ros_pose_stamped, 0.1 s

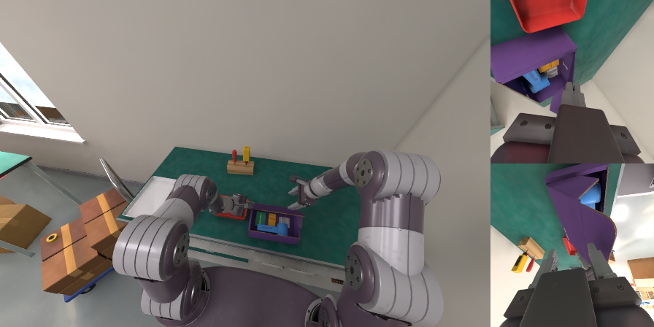R 464 -106 278, 17 40 -90, -98 0 -18, 60. L 476 73 164, 50 -61 -61, 76 -1 65, 3. Base. Head 12 44. Camera 23 16 904, 70 14 -70, 20 -98 0
right_pose: {position: {x: 0.4643, y: -0.1064, z: 0.2780}, orientation: {x: -0.701, y: 0.677, z: 0.082, w: 0.208}}
right_gripper: {position: 0.0598}
left_pose: {position: {x: 0.4757, y: 0.0735, z: 0.1644}, orientation: {x: 0.712, y: 0.546, z: 0.016, w: 0.441}}
left_gripper: {position: 0.0028}
base: {forward: 0.0000, left: 0.0000, turn_left: 0.000}
head: {pan: 0.202, tilt: 0.771}

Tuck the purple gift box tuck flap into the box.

right_pose: {position: {x: 0.4496, y: -0.0583, z: 0.2692}, orientation: {x: -0.700, y: 0.678, z: 0.088, w: 0.207}}
left_pose: {position: {x: 0.4761, y: 0.0739, z: 0.1647}, orientation: {x: 0.711, y: 0.544, z: 0.018, w: 0.445}}
left_gripper: {position: 0.0005}
base: {forward: -0.0001, left: 0.0000, turn_left: 0.000}
head: {pan: 0.203, tilt: 0.771}
